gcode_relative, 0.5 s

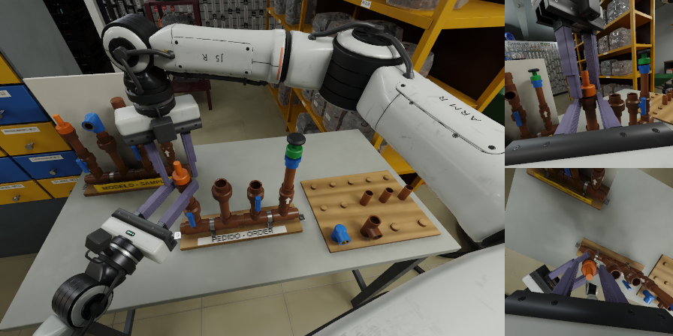R 509 -20 258, 0 0 -100, 3 -100 0, 49. L 510 -23 224, 67 -74 0, -74 -67 0, 38. Base. Head -24 45. Camera 144 -33 606, 65 -29 -71, -41 -91 0

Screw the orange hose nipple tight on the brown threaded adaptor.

T1 G91 G1 X-0.1 Y0.1 Z-0.1 A-0.2 B0.2 C58.4 S49.3
T2 G91 G1 X0.0 Y0.0 Z0.0 A0.0 B0.0 C0.0 S0.3
